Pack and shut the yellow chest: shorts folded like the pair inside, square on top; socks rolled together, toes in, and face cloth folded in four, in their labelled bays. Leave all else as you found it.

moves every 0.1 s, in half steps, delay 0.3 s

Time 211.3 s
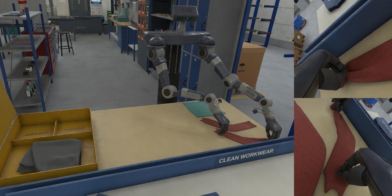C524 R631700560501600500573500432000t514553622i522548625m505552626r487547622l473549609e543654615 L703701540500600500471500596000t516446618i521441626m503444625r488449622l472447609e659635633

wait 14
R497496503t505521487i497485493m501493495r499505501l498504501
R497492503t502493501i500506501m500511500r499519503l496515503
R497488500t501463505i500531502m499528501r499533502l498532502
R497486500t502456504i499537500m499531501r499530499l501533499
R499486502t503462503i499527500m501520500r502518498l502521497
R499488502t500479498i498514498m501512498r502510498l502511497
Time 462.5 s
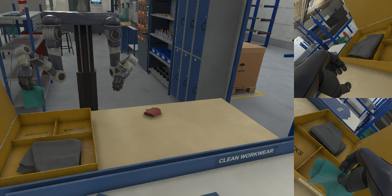C524 R320634560503600495542495409006t514539623i521560625m504561625r487556622l472557609e335637630 L452637576485593466536537585028t515475624i521431625m504432625r488431622l473429609e438637671

hold
L515502513503492500500t500509500i500491500m500491500r500491500l500491500
L529506525506484500500t500517500i500483500m500483500r500488500l500482500e425502456
L533510532508480499500t500521500i500480500m500482500r500482500l500482499
L535514536511478499500m500486500r500486499
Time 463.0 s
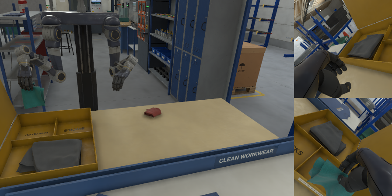C524 R320634560503600495542495409006t514539623i521560625m504561625r487556622l472557609e335637630 L453637576486593466534536587032t515477624i521429625m504430625r488429622l473427609e435637670

L544516538511476499500t500507500r500491499e477496490
L547518538511476499500l500498499e490498505
L551520539513474498500e495498506
L555524540514470499500l500498500e496498505
L557526539514470499500e500500506
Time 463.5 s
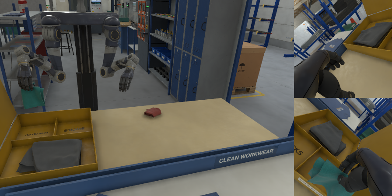C524 R319634560503600495542495409006t514539623i521560625m504561625r487556622l472557609e335637629 L464641585493596473515528595073t515497624i521409625m504409625r488409621l473409608e421636662

L558528537514470499500e502500504
L561532537513468498500e505502507
L562534538514468499500
L562536535516468500500
L566536534514468502500
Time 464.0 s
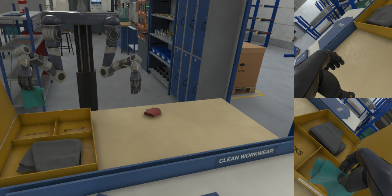C524 R319634560503600495542495409006t514539623i521560625m504561625r487556622l472557609e335637630 L480649596500599484487516598073t515497624i521409625m504409625r488409621l472407608e421636663

L565538532515470505500
L563542531516472506500
L561544527516472509500
L560544526516474509500
L557544526515476507500
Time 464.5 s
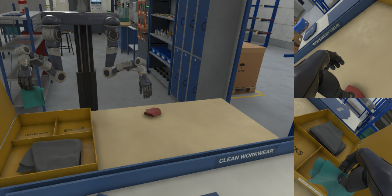C524 R319634560503600495542495409006t514539623i521560625m504561625r487556622l472557609e335637629 L498660605499600499459500591073t515497624i521409625m504409625r488409621l472407608e429637666

L554544523512476508500
L551544521510476506500
L545542518512480505500
L541538517512482505500
L535532515509484505500e540492509
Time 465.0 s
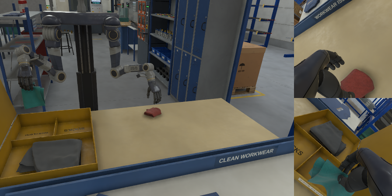C524 R320634560503600495542495409006t514539623i521560625m504561625r487556622l472557609e335637629 L514672611489599511439485578073t515497624i521409625m504409625r488409621l472407608e443637668

L522518508504490501500
hold
L497498500500500500500
L496498502
Li500501500m500501500l500501500
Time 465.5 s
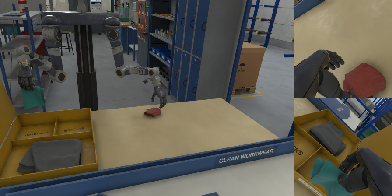C524 R320634560503600495542495409006t514539623i521560625m504561625r487556622l472557609e335637629 L521679614484597516431477569073t515497624i521409625m504409625r488409621l472407608e451635670

L497506500t500499500
L497516497500500503500r500501500
L497524495503500505500m500501500l500502501
L497524495506500505500i500501500l500501501
L497524495506500505500t500499500l501502501
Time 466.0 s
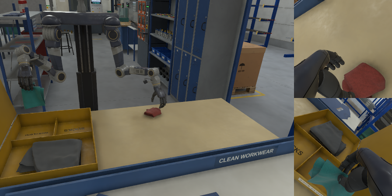C524 R319634560503600495542495409006t514539623i521560625m504561625r487556622l472557609e335637629 L521681614483597516432476569072t515497624i521410625m504410625r488409621l472408608e451635669

L498524496506500505500m500501500r500501500l500501500
L497526497506500508500t500497500i500502500l500499500
L497526497508500509500t500499500i500501500l499499500
L498526499509500508500
L498526499511500509500
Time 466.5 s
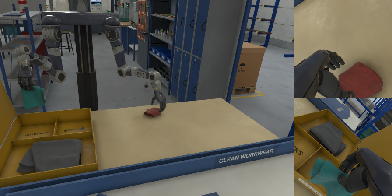C524 R320634560503600495542495409006t514539623i521560625m504561625r487556622l472557609e335637629 L520688612477595522433468567069t515495624i521411625m504411625r488410621l473411609e456634668

L498524499511500512500
L499522502511500512500i500502500m500501500r500501500
L497514503511500509500t500498500i500503500r500503500l501502500
L497504503508500507500t500492500i500505500m500502500r500505500l501503500
L496500505506500505500t500495500i500503500m500505500l500504500
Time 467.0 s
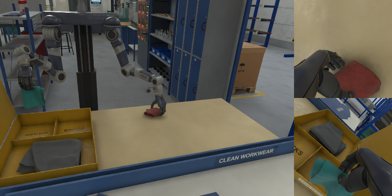C524 R320634560503600495542495409006t514539623i521560625m504561625r487556622l472557609e335637629 L519696612468589532437454563068t515495624i521412625m504411625r488411621l472409609e464631666

L496500505505500504500i500503500m500502500r500505500l500504500
L497500503503500505500t500493500i500506500m500503500r500507500l500507500
L497500503503500505500t500499500i500501500m500501500r500505500l500504500
L496500505505500504500t500495500i500503501m500503500r500504500l500503500
L497500503505500504500t501489499i500506500m500505500r500503500l500503500
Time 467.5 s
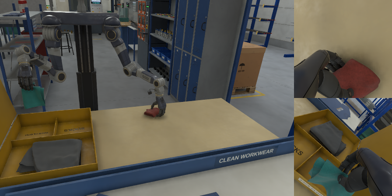C524 R320634560503600495542495409006t514539623i521560625m504561625r487556622l472557609e335637629 L519696613463585537440447560056t515488625i521419625m504415625r488419621l473417609e468629664

L497500503t501485498i500509499m500506499
L496502505503500503500t501486497i500510498m500507499r500505500l500505500
L496502505503500503500t500489498i500508499m500507499r500506500l500506500
L497502503503500503500t500492499i500507500m500506500r500506500l500506500
L497502503t500494499i500505500m500505500r500505500l500505500
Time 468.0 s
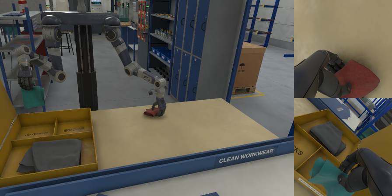C524 R320634560503600495542495409006t514539623i521560625m504561625r487556622l472557609e335637629 L518697614460582540442443558032t516473623i521428624m504422625r488424621l473423609e470628663

L497502503502500501500t500495499i500505499m500505500r500505500l500505500
L496502505502500501500t500494499i499506499m500505500r500505500l500505500
L496502505502500501500r500505500l500504500
Lt500497500i500504500m500503500l500503500
Lt500499500i500503500r500504500l500503500
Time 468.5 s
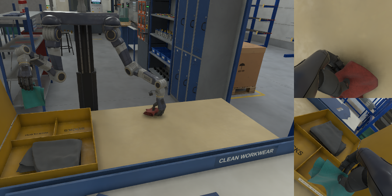C524 R320634560503600495542495409006t514539623i521560625m504561625r487556622l472557609e335637629 L518698614458580542443441557017t516465622i521436624m504431624r488433621l473432609e471628662

Lt500497500i500504500m500502500l500503500
Lt501493498i500506499m500503500r500503500
Lt501491497i500506498m500503499l500502500
Lt501489497i500507498m500504499r500503500l500502500
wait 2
Lt501489497i500508498r500502500l500501500
Lm500503500
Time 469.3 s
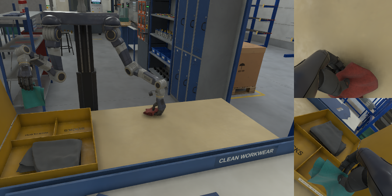C524 R320634560503600495542495409006t514539623i521560625m504561625r487556622l472557609e335637629 L517698614458580542443440557012t516465623i521438625m504437624r488441622l472439609e471628662

Ll500502500
Lt500488496i499509498r500502500
Lm500503499
Lr500503499l500501500
Lt501487496i499510497l500501500
Lm501503499
Ll500501500
Lm500503499
hold
Lr500502500
L497498503498500499500
L496496505495500496500
L496494507494500495500
L496494507494500495500t501486495i500510497
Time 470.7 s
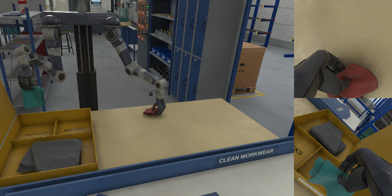C524 R320634560503600495542495409006t514539623i521560625m504561625r487556622l472557609e335637629 L517698615458580542443441557011t516465624i520439625m504439625r487443622l472442609e470628662

L496492507494500495500
L495492506494500495500
L495490506495500493500
L495490506495500493500
L495488506492500493500
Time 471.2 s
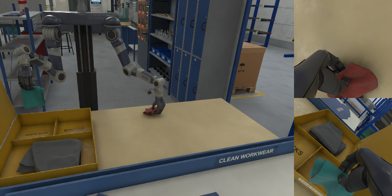C524 R320634560503600495542495409006t514539623i521560625m504561625r487556622l472557609e335637629 L517696616462585537440447560011t516465624i521439626m504439625r487443622l472442609e465631665

L493486508492500493500e478506513
L495484509494500492500
L495484506494500492500
L493484505492500493500
L493482505492500493500
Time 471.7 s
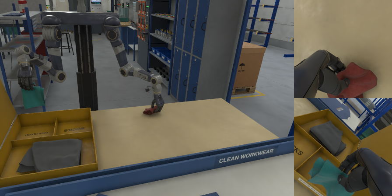C524 R320634560503600495542495409006t514539623i521560625m504561625r487556622l472557609e335637630 L516693617468589532437455563010t516465623i521439626m504439625r487443622l472442609e458633668

L493482505491500492500
L493480505491500492500
L493480505492500491500
L493480505494502492500
L493478502492502493500
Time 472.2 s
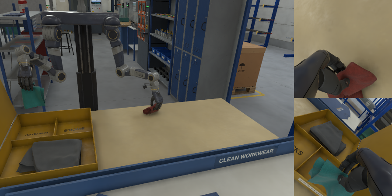C524 R320634560503600495542495409006t514539623i521560625m504561625r487556622l472557609e335637630 L515689618475593525434465566010t516465623i521439626m504439625r487443622l472442609e450635669

L493476502492504493500
L490474502494504495500
L489474501494504495500
L490472499494504495500
L489472501494504495500
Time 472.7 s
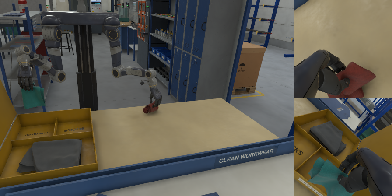C524 R320634560503600495542495409006t514539623i521560625m504561625r487556622l472557609e335637630 L513683618481596519434473570010t516464623i521439626m504439625r487443622l472442609e442636669

L489472501494504495500
L487472499494504495500
L489470501494504495500
L489470501494502495500
L489472501494502495500
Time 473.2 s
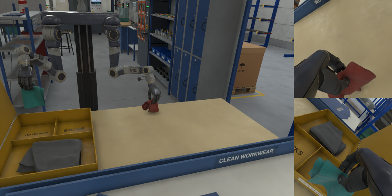C524 R319634560503600495542495409006t514539623i521560625m504561625r487556622l472557609e335637630 L510675617487598514435481574010t516464623i521439626m504439625r487443622l472442609e436637667

L487474499495504496500
L490474499495504496500t500487496
L490474499495502496500
L490476499497502497500
L492480501497502497500m501503499l500501500
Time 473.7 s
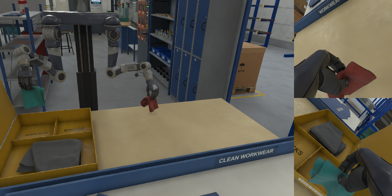C524 R319634560503600495542495409006t514539623i521560625m504561625r487556622l472557609e335637630 L508668617492599509437488577010t516464623i521438626m504439625r487443622l472442609e432637666

L494488500
hold
hold
hold
hold
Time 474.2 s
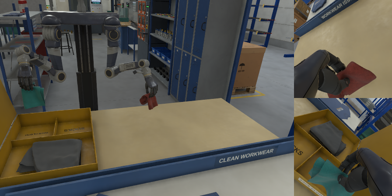C524 R319634560503600495542495409006t514539623i521560625m504561625r487556622l472557609e335637630 L506664616494600507437491577010t516464623i521438626m504439625r487443622l472443609e430637665

hold
hold
hold
L487492491498502499500
L473486482498506499500
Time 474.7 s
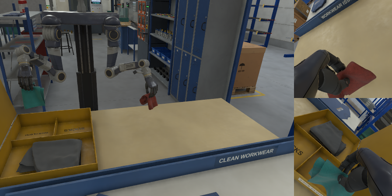C524 R319634560503600495542495409006t514539623i521560625m504561625r487556622l472557609e335637630 L506664616494600507437491577010t516464623i521438626m505439625r487443622l472443609e430637665

L466484475498506499500
L464482474497506500500
L460480473497506500500
L458480472497506497500
L457480470497506497500
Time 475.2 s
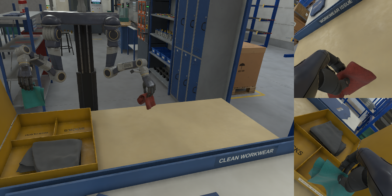C524 R319634560503600495542495409006t514539623i521560625m504561625r487556622l472557609e335637630 L499661611495600506441492580010t516464623i521438626m505439625r487443622l472443609e427637665

L454478468497508500500
L452478466497508500500
L452480466497508497500
L448480465497508497500
L445480466496508499500
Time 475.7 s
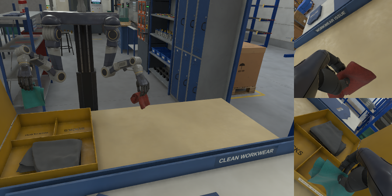C524 R319634560503600495542495409006t514539623i521560625m504561625r487556622l472557609e335637630 L487655602497600504446495584010t517464623i521438626m505439625r487443622l472443609e423636666

L444482464497510500500
L442484463498510499500
L442488463497508497500
L439490463496508499500
L438494465496510499500
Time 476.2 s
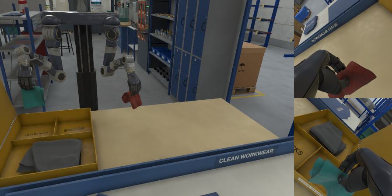C524 R319634560503600495542495409006t514539623i521560625m504561625r487556622l472557609e335637630 L472650592499600502453498588010t517464623i521438626m505439625r487443622l472443609e421636668

L436496463497510500500e511502502
L436498463500508500500
L438500462500508500500
L435500462499508502500
L435498465497508500500
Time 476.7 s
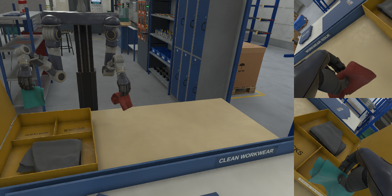C524 R319634560503600495542495409006t514539623i521560625m504561625r487556622l472557609e335637630 L455649581500600500460500592010t517464623i521438626m505439625r487443622l472443609e425636669

L435500465500508500500
L435500465500508500500
L436498463499506502500
L435496465499506502500
L434496466499508502500
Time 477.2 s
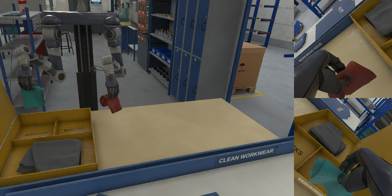C524 R319634560503600495542495409006t514539623i521560625m504561625r487556622l472557609e335637630 L437649570501600500468500595010t517464623i521438626m505440625r487443622l472443609e451635661

L435498468499508502500e522478429
L438498470500506500500
L440498472500506500500m500503499
L441498470499508502500
L443498471499508502500
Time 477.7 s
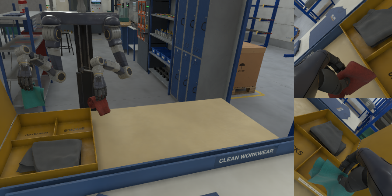C524 R319634560503600495542495409006t514539623i521560625m504561625r487556622l472557609e335637630 L419649561500600500473500596010t517464623i521438626m505440625r487443622l472443609e459630641

L446498474499506502500
L446498477497506500500
L450498478498506499500e484478454
L452498479500506500500e483476456
L455498479
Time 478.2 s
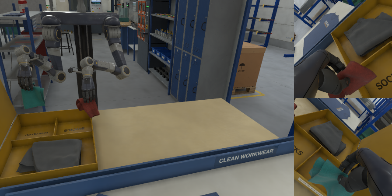C524 R319634560503600495542495409006t514539623i521560625m504561625r487556622l472557609e335637630 L403649553500600499480500598009t518464623i521438626m504440625r487443622l472443609e455625627

L458500482499504502500
L461500484499506502500
L465498485
L480496493500502500500
hold
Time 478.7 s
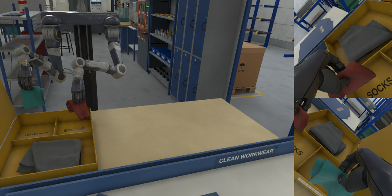C524 R319634560503600495542495409006t514539623i521560625m504561625r487556622l472557609e335637630 L390649547500600500484500599009t518464623i521438626m504440625r487443622l472443609e449619617

hold
L502500504
hold
hold
hold
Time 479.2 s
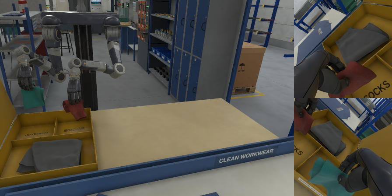C524 R319634560503600495542495409006t514539623i521560625m504561625r487556622l472557609e335637630 L388649546500600500485500599009t518464623i521438626m504440625r487443622l472443609e447618615

L502498504
hold
hold
hold
hold
hold
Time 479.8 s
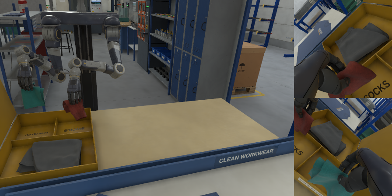C524 R319634560503600495542495409006t514539623i521560625m504561625r487556622l472557609e335637630 L388649546500600500485500599009t518464623i521438626m504440625r487443622l472443609e447618615

L502510501
L500520503
L500524503
L502526501498498499500
L499528502
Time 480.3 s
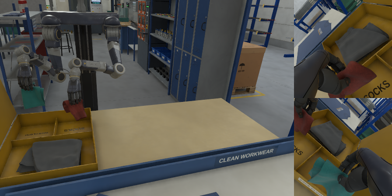C524 R319634560503600495542495409006t514539623i521560625m504561625r487556622l472557609e335637630 L388650546500600500485500599009t518464623i521438626m504440625r487443622l472443609e447619616

L499530502500498500500
L500530500
L502532501500498500500e500504503
L499534502499498502500e500502503
L500534500499498502500
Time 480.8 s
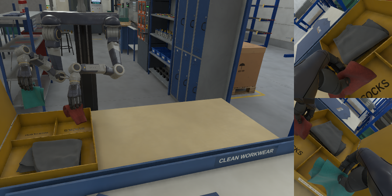C524 R319634560503600495542495409006t514539623i521560625m504561625r487556622l472557609e335637630 L387658545500600500484500599009t518464623i521438626m504440625r487443622l472443609e446621618

L500534500500498500500
L500532500500498500500
L500532500
L498532499500498500500
L498532499
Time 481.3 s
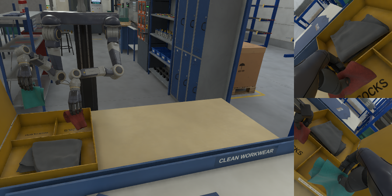C524 R319634560503600495542495409006t514539623i521560625m504561625r487556622l472557609e335637630 L387668545500600500482500598009t518464623i521438626m504440625r487443622l472443609e445622620

L500530497497498500500
L501528496497498500500
L501528493500498500500
L503524487500496500500
L504522483
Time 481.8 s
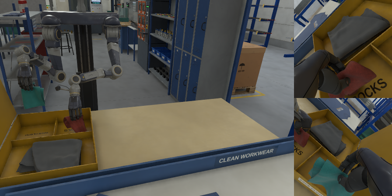C524 R319634560503600495542495409006t514539623i521560625m504561625r487556622l472557609e335637630 L387677544500600499480501598009t518464623i521438626m504440625r487443622l472443609e443623620

L504518483497500500500
L506514484496500499500
L506512484496500499500
L506510487496500499500
hold
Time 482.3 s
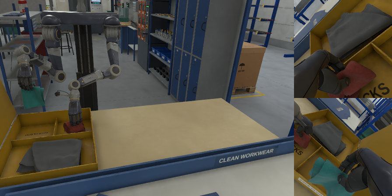C524 R319634560503600495542495409006t514539623i521560625m504561625r487556622l472557609e335637630 L387684539500600499478501598009t518464623i521438626m504440625r487443622l472443609e440621618

L502500501497500500500r500502499
hold
hold
hold
hold
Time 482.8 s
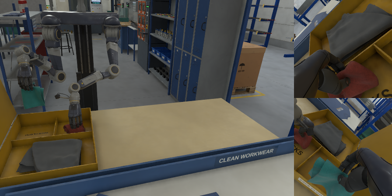C524 R319634560503600495542495409006t514539623i521560625m504561625r487556622l472557609e335637630 L388686536501600496478504597009t518464623i521438626m504440625r487444622l472443609e439621617

hold
L500500503
L499504504497500500500
L499508507496500499500
L499508507496500499500
L499508507494500500500
L499508510493500499500
L498504511493500499500
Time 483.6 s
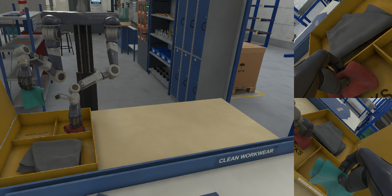C524 R319634560503600495542495409006t514539623i521560625m504561625r487556622l472557609e335637630 L388687537501600494478506597009t518464623i521438626m504440625r487444622l472443609e439622618

L497502513493500499500
L497500513491500498500
L498498514491500498500e505504504
L498498514494500498500
L499498513494500498500
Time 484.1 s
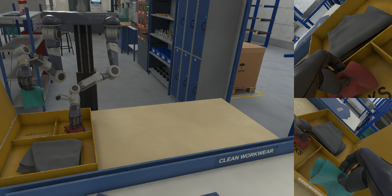C524 R319634560503600495542495409006t514539623i521560625m504561625r487556622l472557609e335637630 L387689539502599488478512597009t518464623i521438626m504440625r487444622l472443609e439624621

L498498514493500499500
L498496514491500498500
L497498516491500498500
L497498513493500499500
L497498513493500499500
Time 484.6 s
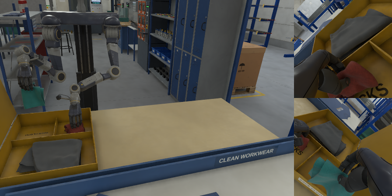C524 R319634560503600495542495409006t514539623i521560625m504561625r487556622l472557609e335637630 L386689542504598481478519596009t518464623i521438626m504440625r487444622l472443609e440625624

L498498514494500498500
L498498514494500498500
L497498513493500499500
L498500514494500500500
L498500514496500499500
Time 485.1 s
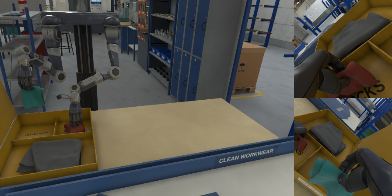C524 R319634560503600495542495409006t514539623i521560625m504561625r487556622l472557609e335637630 L385688545506597475478526594009t518464623i521438626m504440625r487444622l472443609e441627626

L497500513494500498500
L497502513493500499500
L498502514
L498502514496500499500
L497502513494500498500
